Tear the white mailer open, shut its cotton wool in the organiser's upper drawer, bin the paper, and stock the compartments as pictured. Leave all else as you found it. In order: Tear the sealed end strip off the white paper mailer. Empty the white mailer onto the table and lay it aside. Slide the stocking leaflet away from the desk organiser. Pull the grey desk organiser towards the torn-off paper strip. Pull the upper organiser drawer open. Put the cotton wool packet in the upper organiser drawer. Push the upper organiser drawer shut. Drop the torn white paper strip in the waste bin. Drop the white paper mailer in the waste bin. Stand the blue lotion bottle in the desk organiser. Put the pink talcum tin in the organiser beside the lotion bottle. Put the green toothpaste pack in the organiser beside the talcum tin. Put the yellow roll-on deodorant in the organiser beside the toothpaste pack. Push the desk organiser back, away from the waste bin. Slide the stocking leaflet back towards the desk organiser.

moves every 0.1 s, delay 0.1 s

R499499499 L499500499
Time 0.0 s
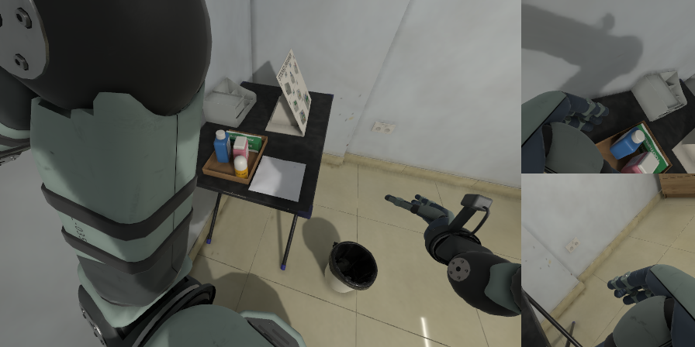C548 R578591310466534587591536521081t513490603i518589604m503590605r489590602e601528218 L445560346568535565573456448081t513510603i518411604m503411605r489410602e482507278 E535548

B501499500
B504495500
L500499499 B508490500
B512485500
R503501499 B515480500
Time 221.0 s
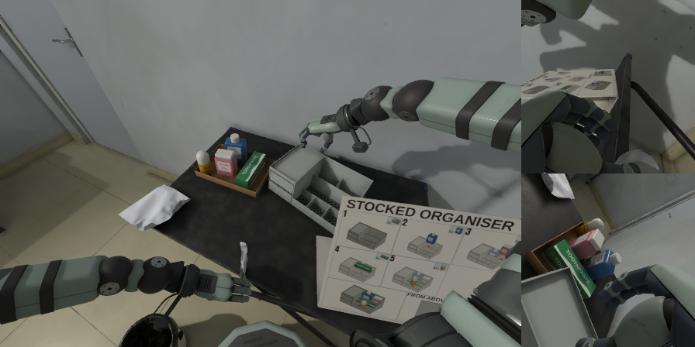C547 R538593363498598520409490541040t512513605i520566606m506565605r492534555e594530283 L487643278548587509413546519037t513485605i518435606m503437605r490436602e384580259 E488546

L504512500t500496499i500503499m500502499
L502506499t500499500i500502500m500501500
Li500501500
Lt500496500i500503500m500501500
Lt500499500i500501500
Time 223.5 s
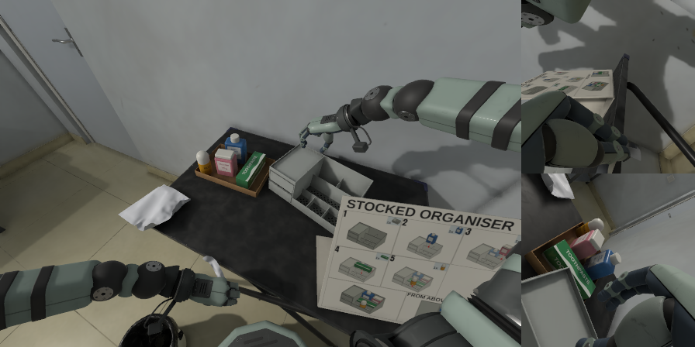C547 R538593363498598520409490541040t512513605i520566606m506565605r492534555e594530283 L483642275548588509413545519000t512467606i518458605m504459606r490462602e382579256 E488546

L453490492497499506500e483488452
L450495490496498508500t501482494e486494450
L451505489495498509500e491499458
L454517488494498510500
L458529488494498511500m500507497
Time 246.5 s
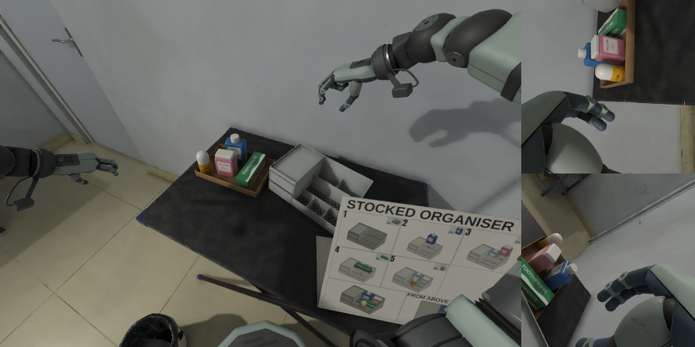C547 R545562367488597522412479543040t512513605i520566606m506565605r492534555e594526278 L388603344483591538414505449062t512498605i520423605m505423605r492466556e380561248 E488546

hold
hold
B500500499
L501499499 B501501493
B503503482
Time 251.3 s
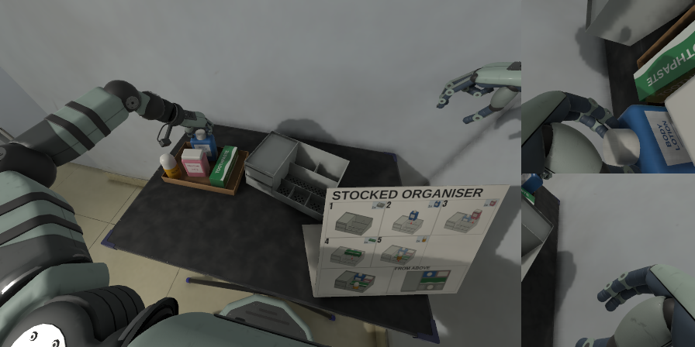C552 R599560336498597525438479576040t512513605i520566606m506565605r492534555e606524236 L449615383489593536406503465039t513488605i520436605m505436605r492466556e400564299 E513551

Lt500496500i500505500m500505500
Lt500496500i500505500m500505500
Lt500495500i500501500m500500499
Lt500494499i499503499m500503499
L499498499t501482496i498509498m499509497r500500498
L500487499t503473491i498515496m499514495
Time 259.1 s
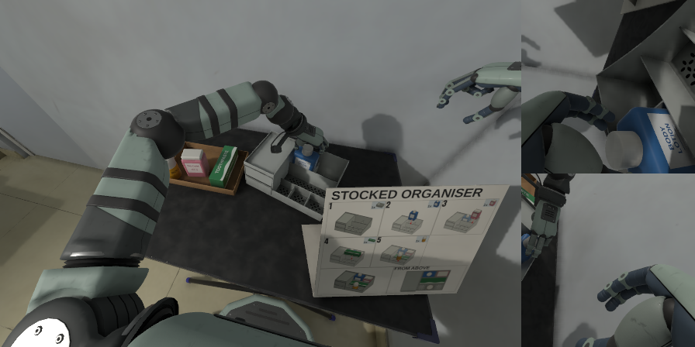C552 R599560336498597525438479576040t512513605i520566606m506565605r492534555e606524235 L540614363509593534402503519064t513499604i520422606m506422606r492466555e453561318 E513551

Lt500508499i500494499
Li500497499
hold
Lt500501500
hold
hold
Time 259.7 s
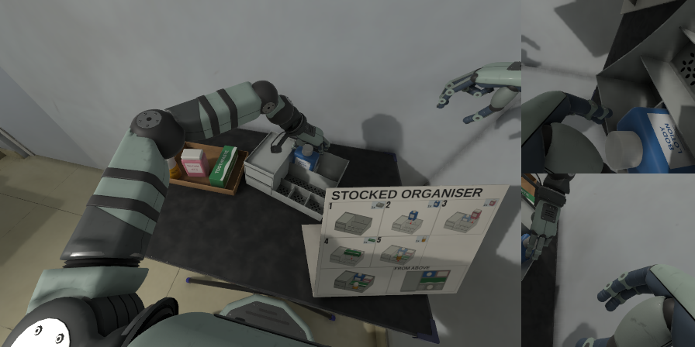C552 R599560336498597525438479576040t512513605i520566606m506565605r492534555e606524235 L540614363509593534402503519081t513509604i520416606m506413606r492466555e453561318 E513551

L496493499
L492480499
L486471499
L481470498500499500500
L471477498e478493498
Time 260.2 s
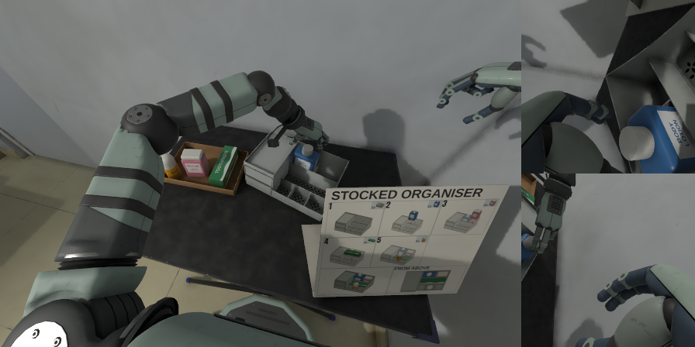C552 R599560336498597525438479576040t512513605i520566606m506565605r492534555e606524235 L537607363509593535402503519081t513509604i520416606m506413606r492466555e450557317 E513551

L457488499500498500500
L448497500500497500500
L445500500501498500500
L444501499501498501500
L445502499501497501500e459507487
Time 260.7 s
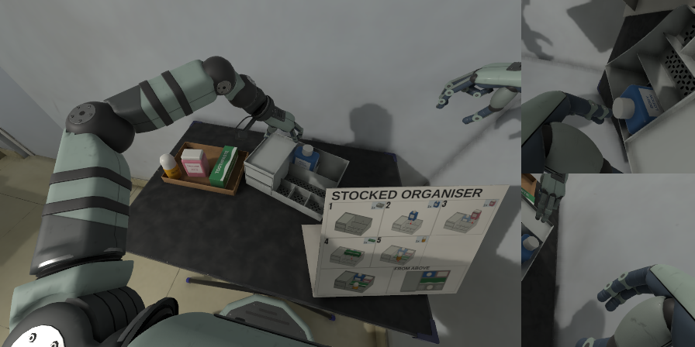C552 R599560336498597525438479576040t512513605i520566606m506565605r492534555e606524235 L514601363508593536401503515081t513509604i520416606m506413606r492466555e430555314 E513551

L446502499501497501500e461509485
L445503499501498501500
L445503500500498500500
L445505500500497500500
L446506499501497501500
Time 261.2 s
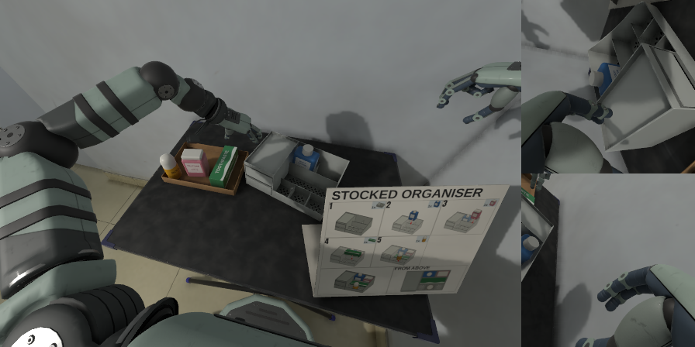C552 R599560336498597525438479576040t512513605i520566606m506565605r492534555e606524236 L484602363505592538401501510081t513509604i520416606m506413606r492466555e408558305 E513551

L446507499501497501500
L447508499501498500500e477511480
L447509499501498500500e480512481
L452508499501497501500
L463506500
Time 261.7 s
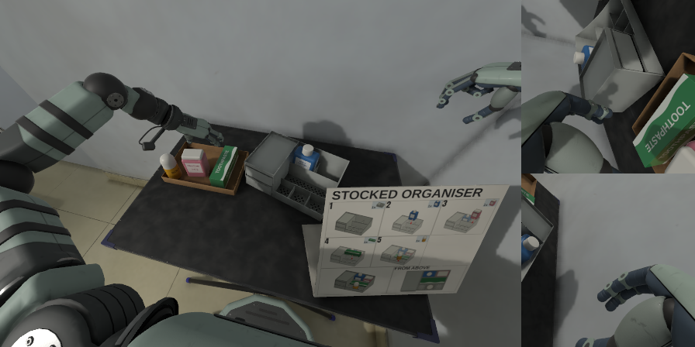C552 R599560337498597525438479576040t512513605i520566606m506565605r492534555e606524236 L455607364503592540400501506081t513509604i520416606m506413606r492466555e393564293 E513551

L477503499
L491501499
hold
hold
L500499499
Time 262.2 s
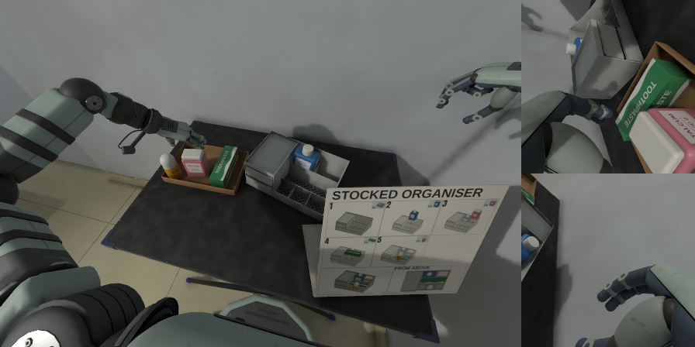C552 R599560337498597525438479576040t512513605i520566606m506565605r492534555e606524236 L444609364501591541400500504081t513509604i520416606m506413606r492466555e390565289 E513551

L500506500t500497501i500500499m500502500
L501519500t500495501i500501500m500504500
L501526501i500500499
L501523501t500496500i500498499m500504500
L501515500t500496500m500504500
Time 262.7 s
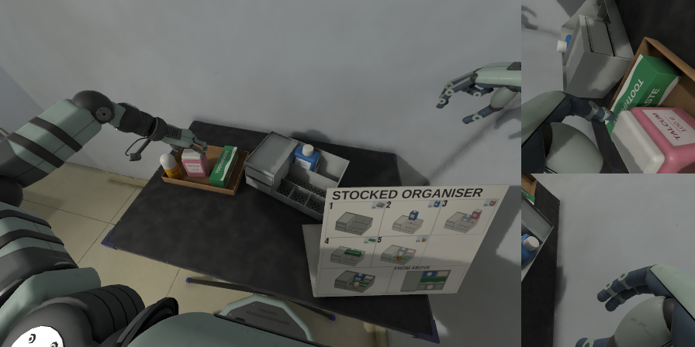C552 R599560337498597525438479576040t512513605i520566606m506565605r492534555e606524236 L444617364501591540400500504073t513504605i520420607m506416606r492466555e390567289 E513551

L500506499500501500500i500493498m500504500
Lt500497500m500504500
Lt500497500m500504500
Lt500497500m500504500
Lt500502500m500505500
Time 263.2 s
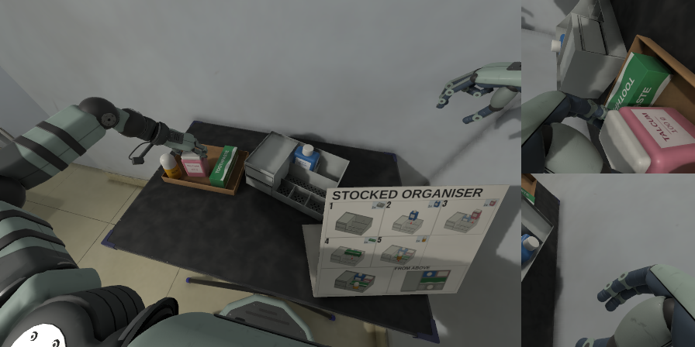C552 R599560337498597525438479576040t512513605i520566606m506565605r492534555e606524236 L444620364502592540400500505068t513499605i519416606m506423606r492466555e390568289 E513551

Lt500495500i501500500m500503499
Lt500481500i500506502m500508499r500500498
L500492499t501468497i499512502m499512498
L501479499t501468496i499513502m499516498r500500497
L505467498i499513501m499518497
L511461497501501500500t501470495i500513501m500519497r500500498
L518459496500502500500i500511501r500500498
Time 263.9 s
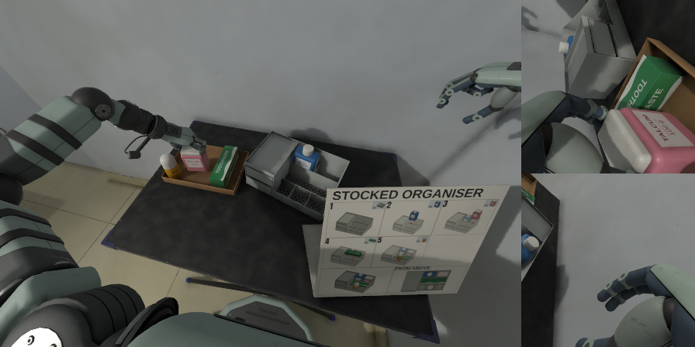C552 R599560337498597525438479576040t512513605i520566606m506565605r492534555e606524236 L445612364502591540400500505061t513495605i519421607m505423605r492466552e391565289 E513551

L525457496500502500500t501470495i500510501m500520497r500500498e514485513
L529458496500503500500
L533461495500504500500r500500498
L538465494500504500500
L544472494500505500500
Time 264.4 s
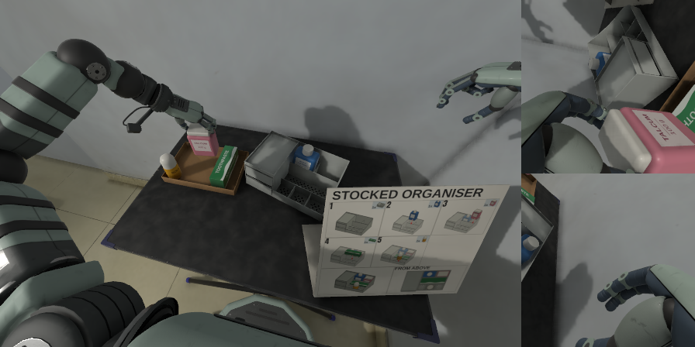C552 R599560337498597525438479576040t512513605i520566606m506565605r492534555e606524236 L459590363504591540400500510061t513495605i519421607m506423605r492466550e398556295 E513551

L548481493500507500500t500470495i500510501r500499499
L552489493501507500500
L553494493501507499500e529494518
L553497492500508499500e532496519
L553498492500508500500r500499499e536495518
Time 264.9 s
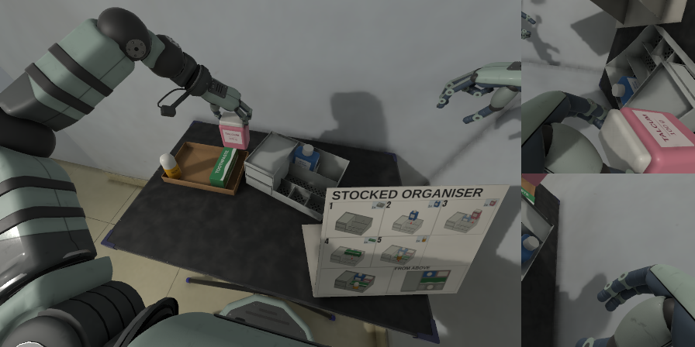C552 R599560337498597525438479576040t512513605i520566606m506565605r492534555e606524236 L485581359508591540402500521061t513495605i519421607m506422605r492465548e411548303 E513551

L553497493501508500500
L553498493500508500500
L552498492500508500500
L552497492501508499500
L552497493501507499500
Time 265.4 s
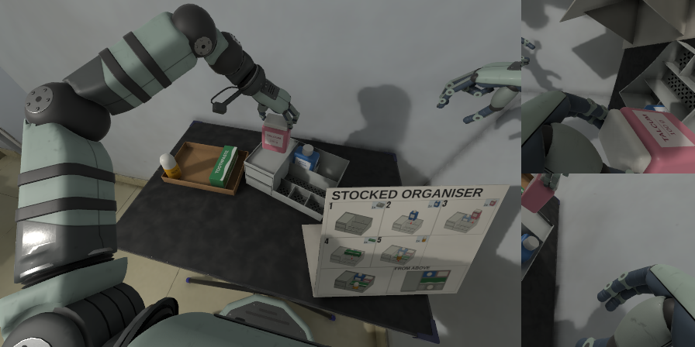C552 R599560336498597525438479576040t512513605i520566606m506565605r492534555e606524235 L515581356514592538407499536061t513495605i519421607m506422605r492464547e432544311 E513551

L552499493500507500500e551498504
L552500492500507500500
L550505493500507500500
L546510493501506499500
L539512494501504499500
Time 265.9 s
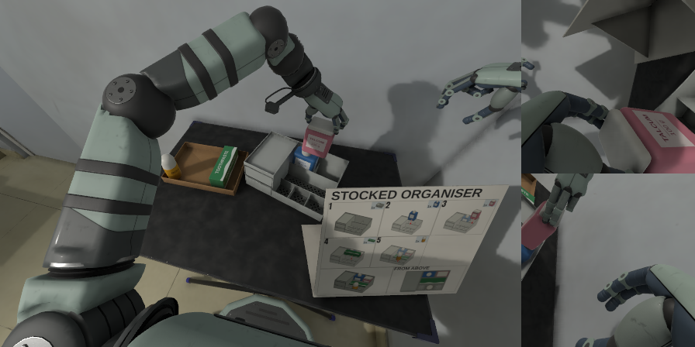C552 R599560336498597525438479576040t512513605i520566606m506565605r492534555e606524235 L544582352519592535413500549061t513495605i519421607m506422605r492464547e459543312 E513551

L530511495501503500500
L519507496
L507503498500501499500
L500500499500500499500
hold
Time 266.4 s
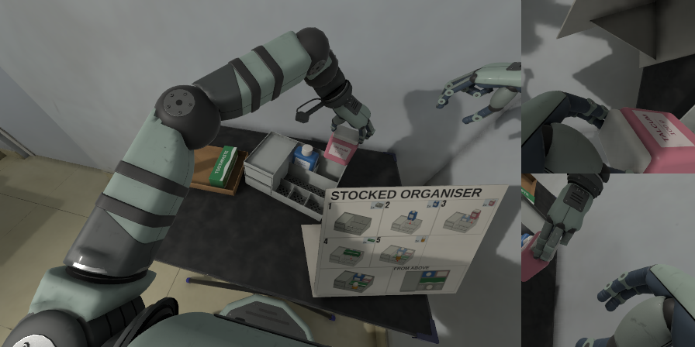C552 R599560336498597525438479576040t512513605i520566606m506565605r492534555e605524235 L558587350521591534415500553061t513495605i519421607m506422605r492464547e473545309 E513551

hold
L496502502496499501500
L495507504493498503500
L495513504494499503500e518511497
L497518501496499501500e509513501
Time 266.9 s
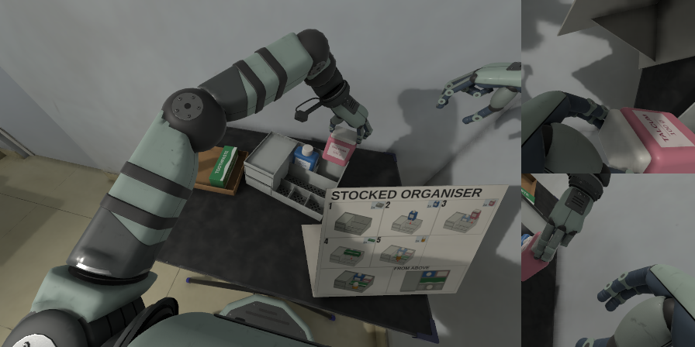C552 R599560336498597525438479576040t512513605i520566606m506565605r492534555e606524235 L558589351519594530414501552061t513495605i519421607m506422605r492464547e477546308 E513551

L497523500e500515506
L497525499500500500500
L498527499
L499527499
L499527499i501509501m499520497r500499500
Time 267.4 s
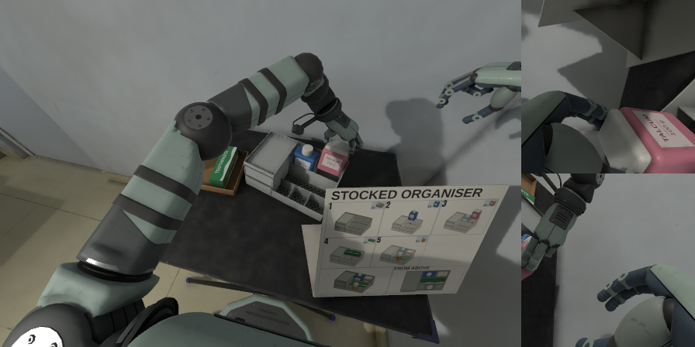C552 R599560336498597525438479576040t512513605i520566606m506565605r492534555e606524235 L557602352518595527414502551061t513495605i519421607m506422605r492464547e476553311 E513551

L499526499
L498524499
L498522499
L498518499
L499512498
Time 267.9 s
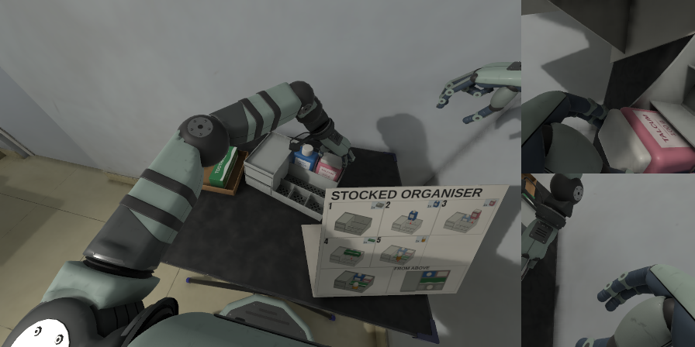C552 R599560336498597525438479576040t512513605i520566606m506565605r492534555e606524235 L557616352518595527414502551061t513495605i520421607m506422605r492464547e474561314 E513551

L499506498
hold
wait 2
Lt500484499i500504500m499510499
Lt501500500i500500501m500501500
Lt500501500i500499500m500499500
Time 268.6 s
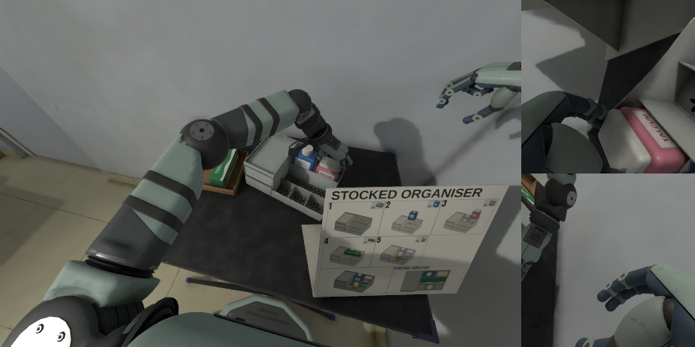C552 R599560336498597525438479576040t512513605i520566606m506565605r492534555e606524235 L557620352518595527414502551061t512495605i520421607m505422605r492464547e474563315 E513551

hold
L499500499t500499500i500498500m500499500
Lt500500501m500498500
Lt500503500i501495499m500495500
Lm500495500
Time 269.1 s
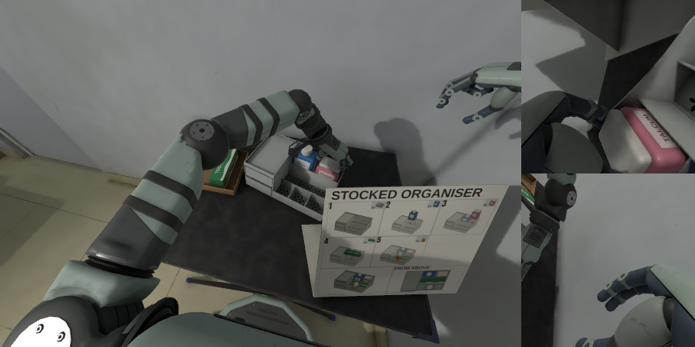C552 R599560336498597525438479576040t512513605i520566606m506565605r492534555e606524235 L557620352518595527414502551065t513498605i519420607m506421605r492464547e474563315 E513551

Li501494499m500494500
Lt500502500
L499496499t500503500i501494499m500494500
L499489499
L499478498m500495499
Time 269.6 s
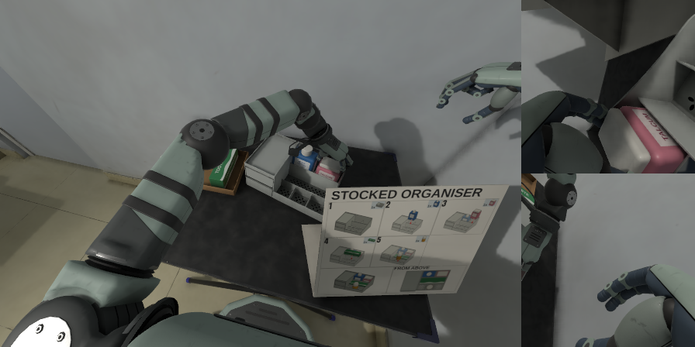C552 R599560336498597525438479576040t512513605i520566606m506565605r492534555e606524236 L557619352518595527414502551067t513498605i520418606m506418606r492464547e474563315 E513551

L497468497t499505499i500499500m500499500
L489466497499499500500m500502500r500501502e499484496
L478469500497498501500t500503500m500503500r500502505
L465479504496497502500r500502506
L454489506494496503500r500501505
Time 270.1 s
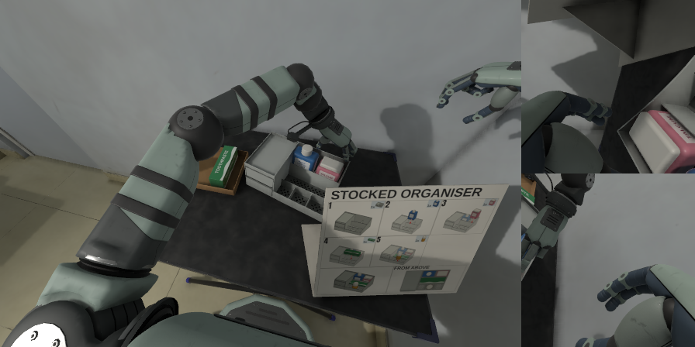C552 R599560336498597525438479576040t512513605i520566606m506565605r492534555e605524236 L553604352517595525413502550076t512503605i520415606m506416605r492465549e471555314 E513551

L448497507493495503500
L447499508493495503500i499501500r500500502
L447499508493496503500
L447498507493495503500i500502500e474499501
L448498507493495503500
